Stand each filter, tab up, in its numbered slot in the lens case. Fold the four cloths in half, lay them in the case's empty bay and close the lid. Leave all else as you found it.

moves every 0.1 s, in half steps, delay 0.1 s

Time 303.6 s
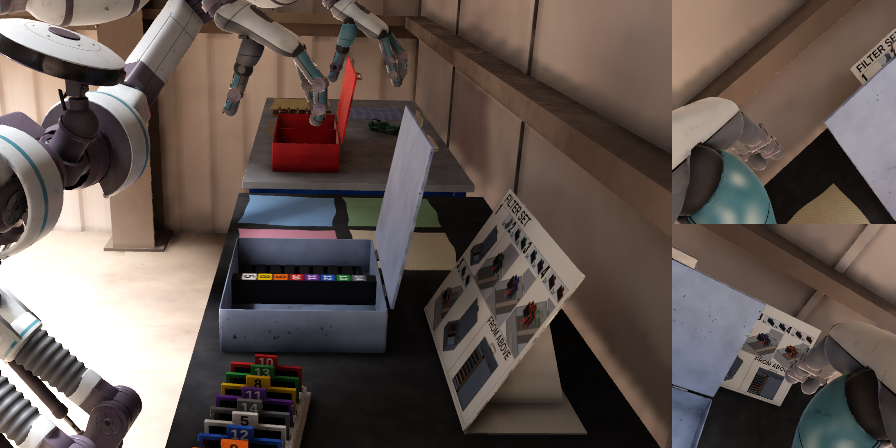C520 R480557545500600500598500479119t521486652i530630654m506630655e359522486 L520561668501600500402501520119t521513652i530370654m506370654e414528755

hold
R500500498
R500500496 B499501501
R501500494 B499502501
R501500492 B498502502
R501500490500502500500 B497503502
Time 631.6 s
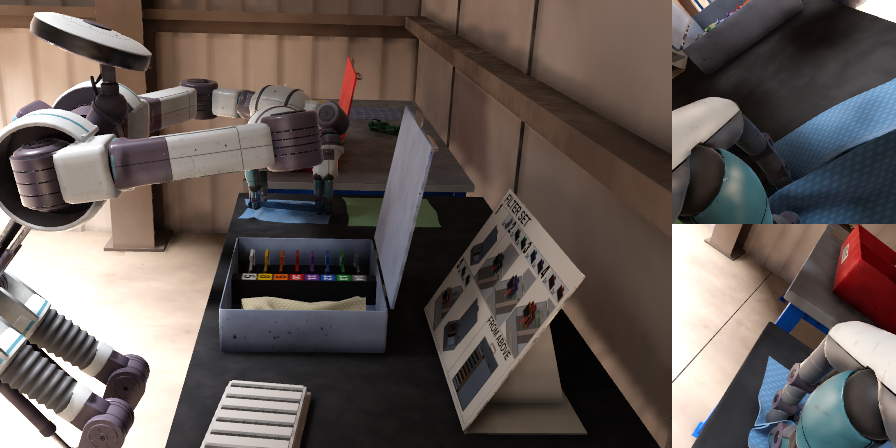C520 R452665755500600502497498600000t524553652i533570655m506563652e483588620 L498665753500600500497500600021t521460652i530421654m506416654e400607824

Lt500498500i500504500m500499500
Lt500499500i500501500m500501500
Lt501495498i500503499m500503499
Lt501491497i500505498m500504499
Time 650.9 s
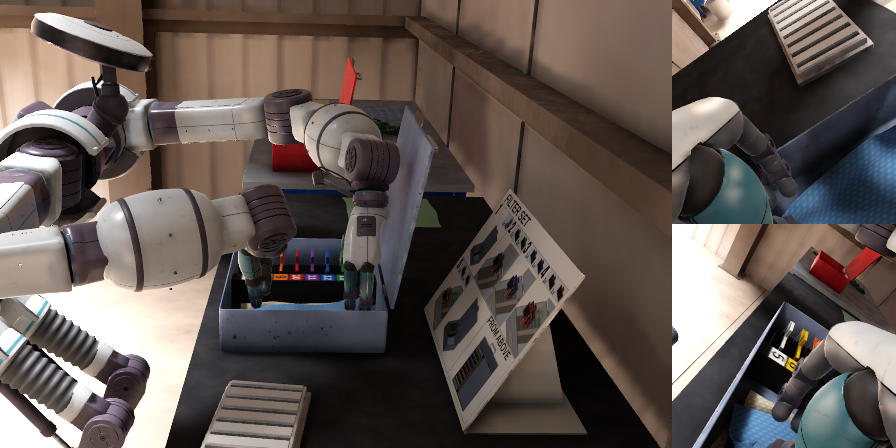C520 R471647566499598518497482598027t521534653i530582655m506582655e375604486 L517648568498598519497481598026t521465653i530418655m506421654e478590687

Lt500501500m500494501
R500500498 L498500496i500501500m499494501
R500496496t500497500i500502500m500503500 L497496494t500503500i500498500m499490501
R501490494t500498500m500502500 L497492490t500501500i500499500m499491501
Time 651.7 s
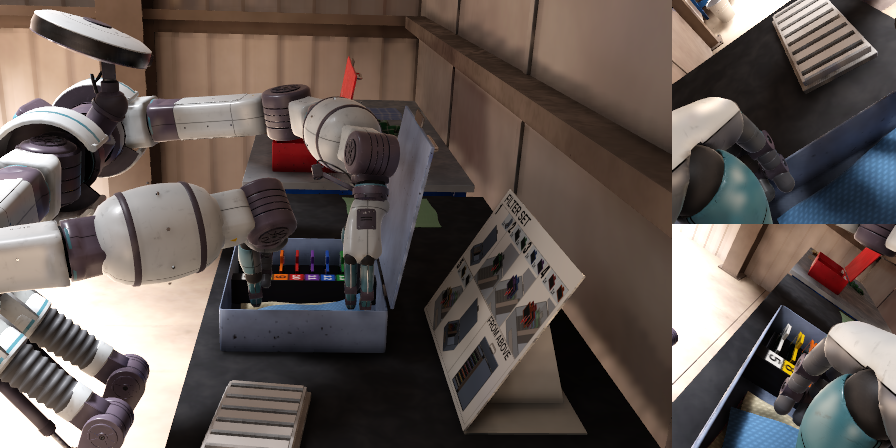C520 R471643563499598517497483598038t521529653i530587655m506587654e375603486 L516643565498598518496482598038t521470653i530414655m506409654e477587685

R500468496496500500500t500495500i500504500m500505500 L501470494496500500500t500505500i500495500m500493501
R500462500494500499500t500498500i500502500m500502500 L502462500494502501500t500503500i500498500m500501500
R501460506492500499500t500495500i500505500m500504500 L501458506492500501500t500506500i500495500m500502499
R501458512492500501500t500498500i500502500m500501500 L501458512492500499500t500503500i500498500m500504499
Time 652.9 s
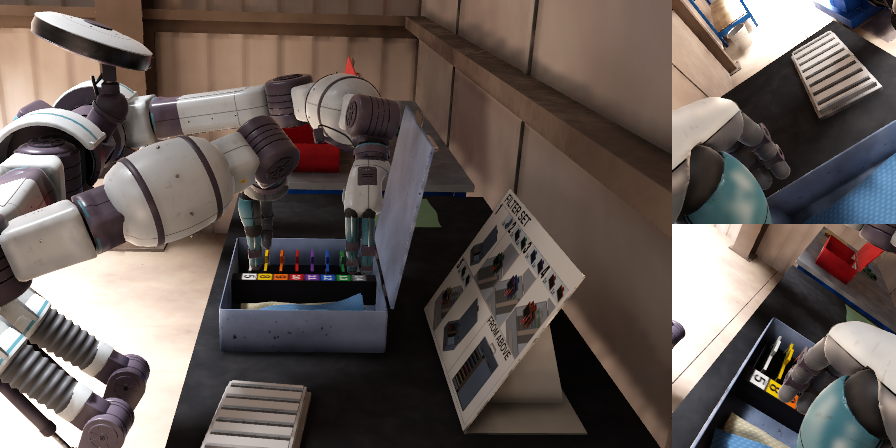C520 R471626568500600506497494600069t522514653i530603655m506603654e383602487 L516627570498600506497494600070t521487653i530397655m506397654e478582696

hold
R502500502t500499500 L500500504
R501500512t500498500i500501500m500501500 L501500512t500501500i500499500m500499500
R497498526 L499498524
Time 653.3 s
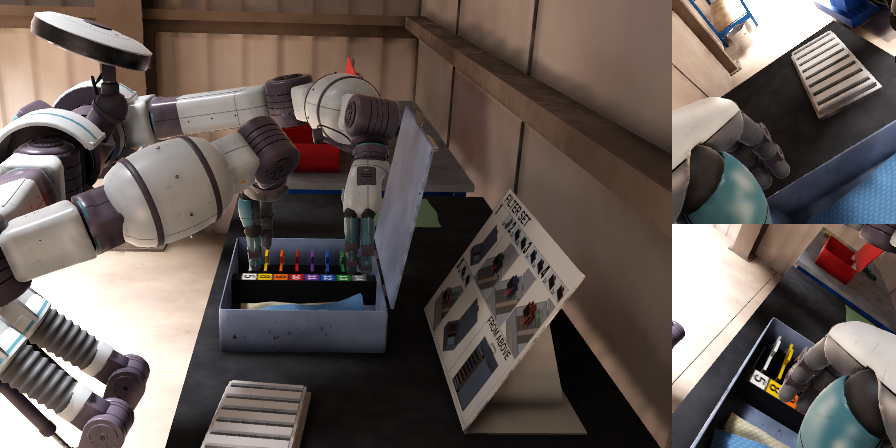C520 R471626569499600506497494600070t522513653i530603655m506603654e384602487 L516627571499600506497494600071t521487653i530397655m506397654e478582697

R495496542498500500500m500501500 L497496542498500500500
R493494554 L495494556
R492494568498500500500 L494494568498500500500e501496571
R493492574498500500500 L493492576498500500500e498494580
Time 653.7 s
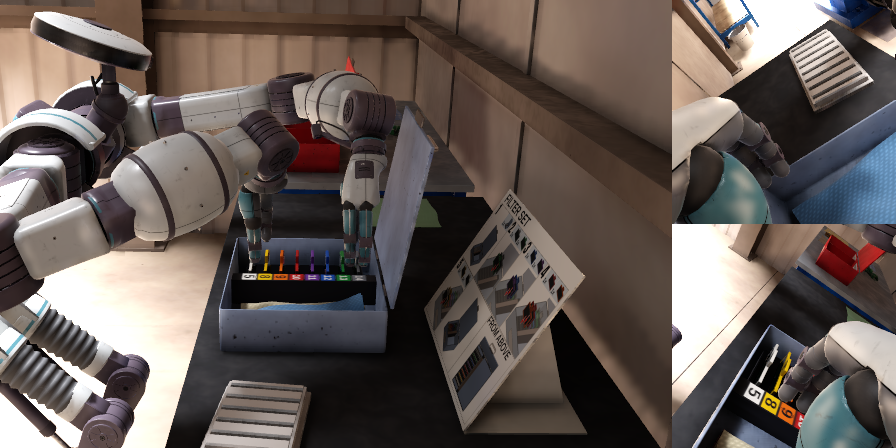C520 R470625580499600504497495600072t522512653i530604655m506604654e389602488 L515626582499600505497495600072t521488653i530396655m506396654e479582709

R493492578 L492492580e496498584
R490492579498500500500e551488512 L494492580498500502500e492500584
R490494579e552484516 L494492580496500502500e490504583
R492492580498500498500e556484519 L494492582e488504583
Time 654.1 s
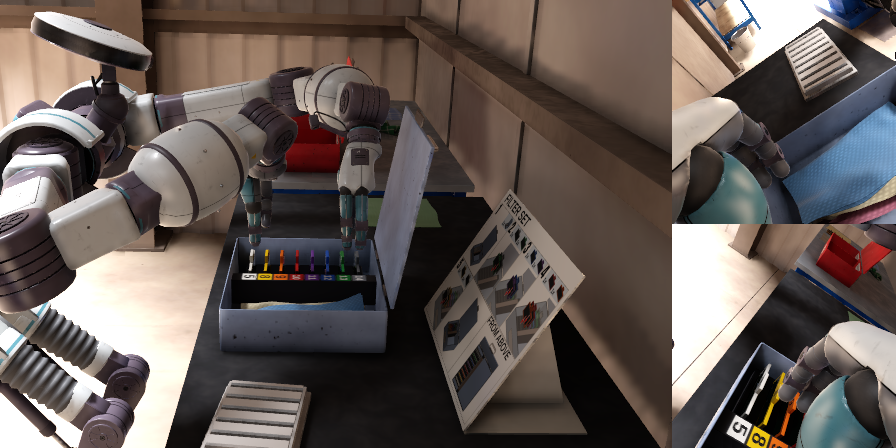C520 R469624594499600503497497600072t522512653i530604655m506604654e397601490 L514624596500600503496497600072t521488653i530396655m506396654e478582723

R492496580 L494494582e486510579
R492496580498500500500 L494494580498500500500e482508578
R493498578 L494498580e481506576
R494498580 L496498582e479508574
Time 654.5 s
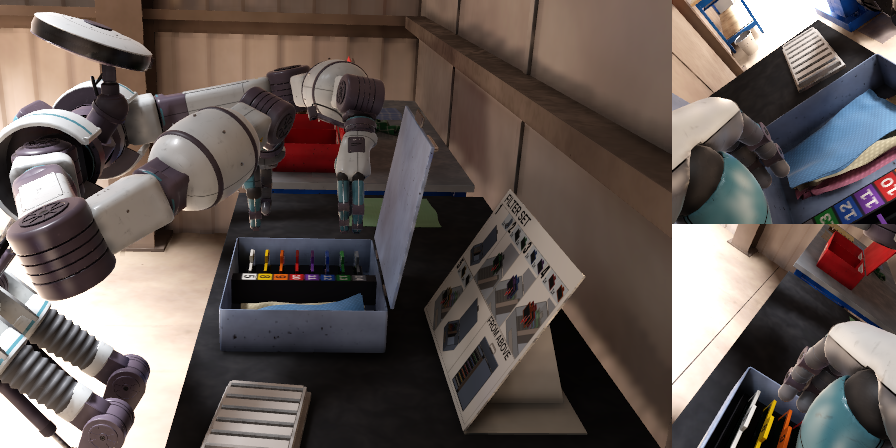C520 R467623613499600501497499600072t522512653i530604655m506604654e414598496 L513623615501600501496499600072t521488653i530396655m506396654e474583744

R494498586500500498500 L497498588500500502500e477512572
R495500592 L497500592e472516577
R494504598 L496502598e466512582
R494506600 L498506602e464512578
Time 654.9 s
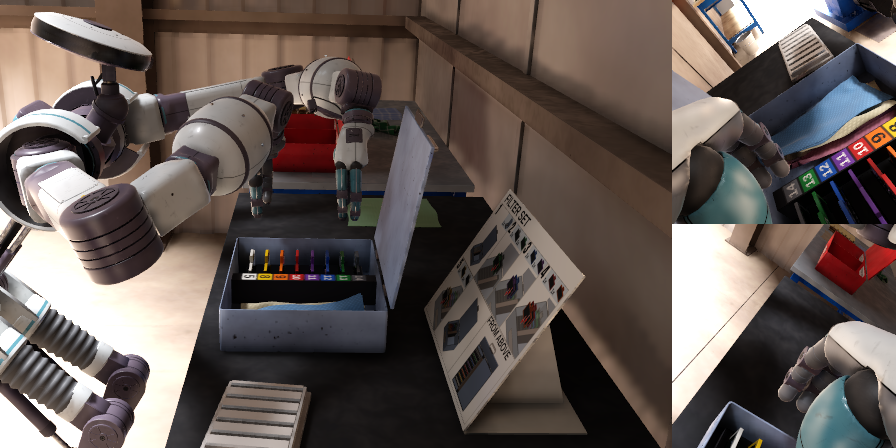C520 R466623632500600500497500600072t522512653i530604655m506604654e430595505 L512623634500600500496500600072t521488653i530396655m506396654e468586761

R496506602 L497504604e460512578
R496506602 L498506602e459518576
R498504602 L498504602e455518575
R496506602 L498508602e453518571
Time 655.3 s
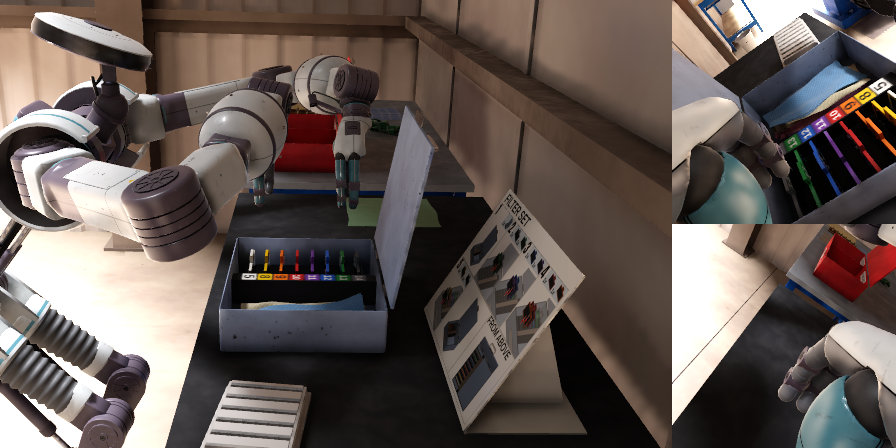C520 R465624654500600500497500600072t522512653i530604655m506604654e447591519 L511624656500600500496500600072t521488653i530396655m506396654e460590777

R496506602 L500506603e452514567
R496506602 L498506602e450516564
R498506602 L497508604e451514558
R500506603 L502506603e449514556
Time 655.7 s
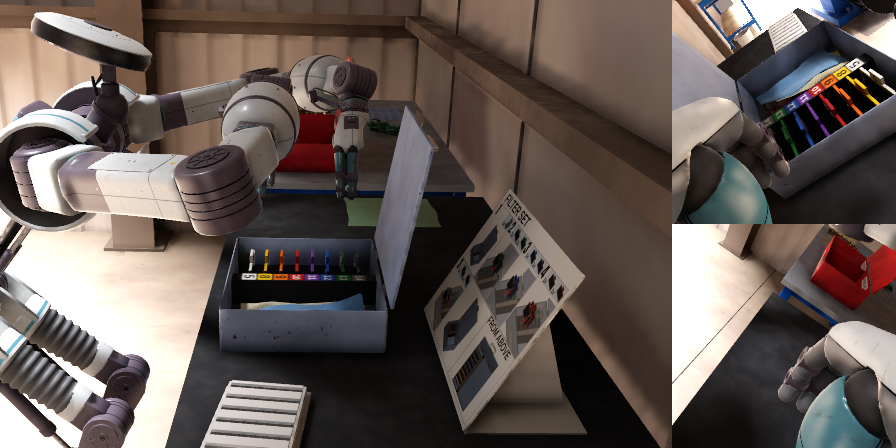C520 R465625675499600500497500600072t522512653i530604655m506604654e462587538 L511626678500600501496499600072t521488653i530396655m506396654e449593792

R508508602 L508506602e454512547
R514510598 L516510599e459512539
R527510594 L529512594e468514530
R536516587 L536516587e477514521
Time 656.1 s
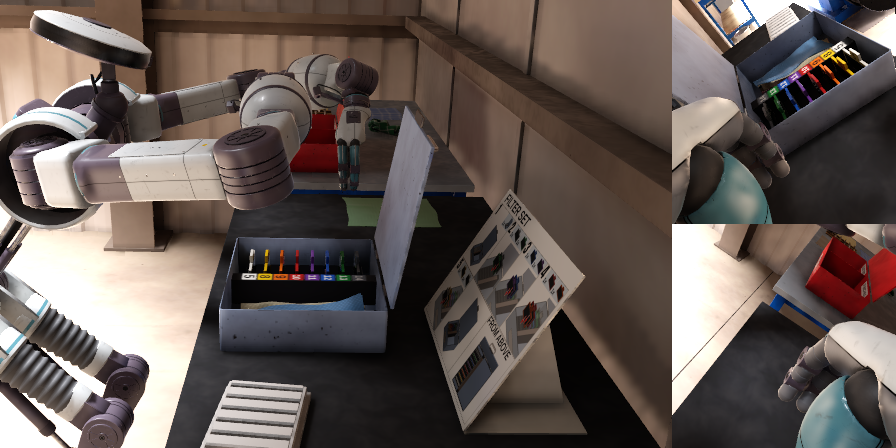C520 R467627696499600500497500600072t522512653i530604655m506604654e473583557 L514627699500600500496500600072t521488653i530396655m506396654e440596801

R547518580 L545518578e489512511
R556514573 L554514573e496504503
R560516568 L558518568e504508497
R565518564 L563518564e513508490
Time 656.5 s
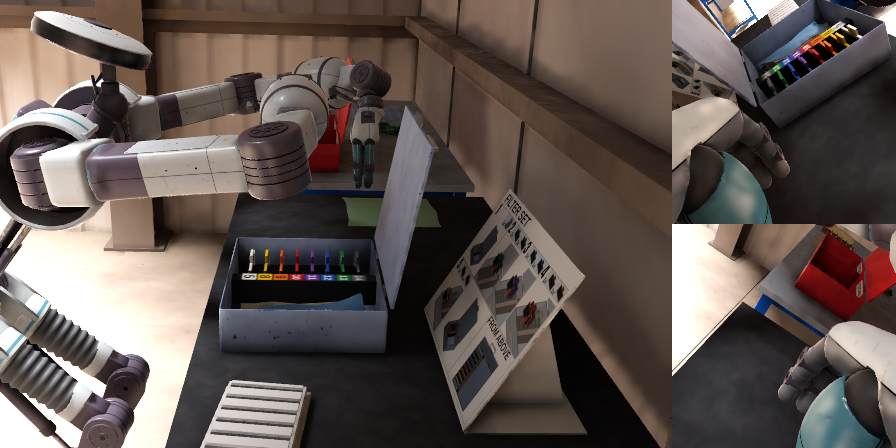C520 R478630712499600500497500600072t522512653i530604655m506604654e479586573 L525631715500600500496500600072t521488653i530396655m506396654e439598802

R567520563 L565520562e520508484
R569520563 L567520563e520506482
R567520563 L565520562e525506479
R567518563 L565518562500500498500e525504477
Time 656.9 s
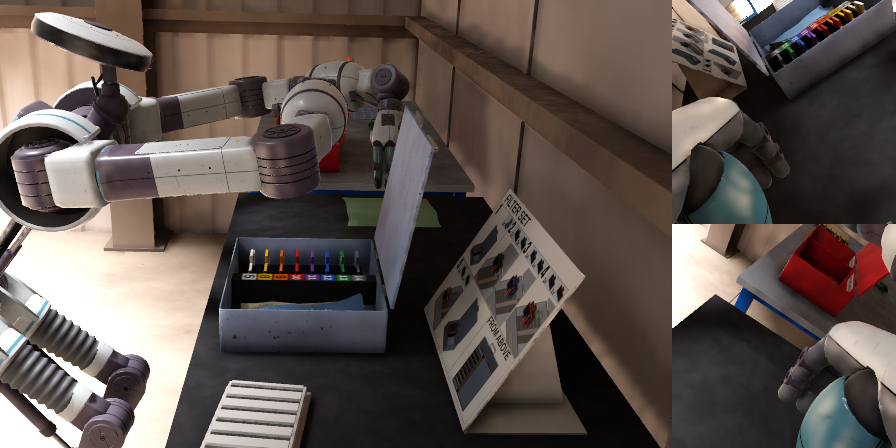C520 R490634724499600500497500600072t522512653i530604655m506604654e482589584 L537635726499600500497500600072t521488653i530396655m506396654e442600799

R567518561 L565518562e532502472
R567518563 L567518561
R567520563 L567520561
R567518563 L565520560
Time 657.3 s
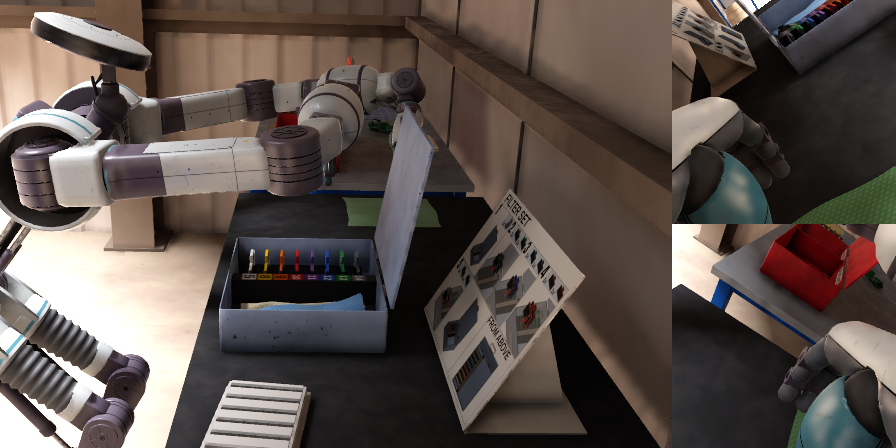C520 R505638738499600500497500600072t522512653i530604655m506604654e484594603 L552639741499600499497501600072t521488653i530396655m506396654e450601791

R564520556e499514570 L560522556
R556522551e496514562 L554522551
R547522542e495512554 L547522542
R538524533 L538522533
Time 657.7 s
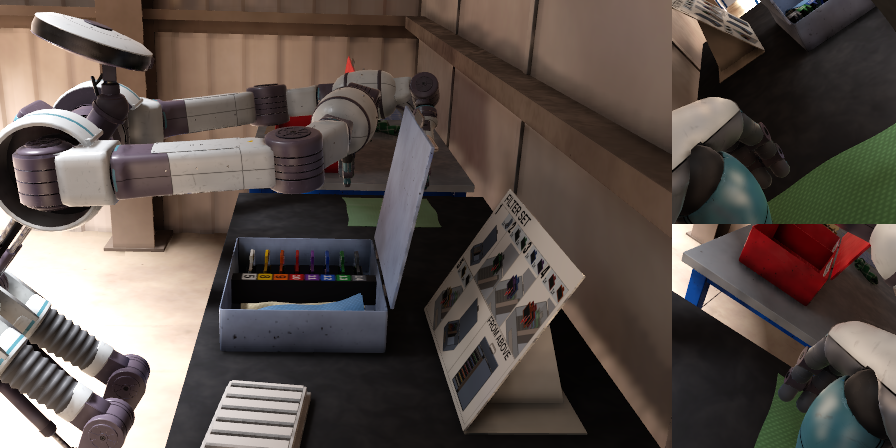C520 R516643750499600500497500600072t522512653i530604655m506604654e484597617 L563644752499600499497501600072t521488653i530396655m506396654e458602781

R533526526 L531526526
R528530521 L526530521
R524534519 L524534519
R518538516 L520538517
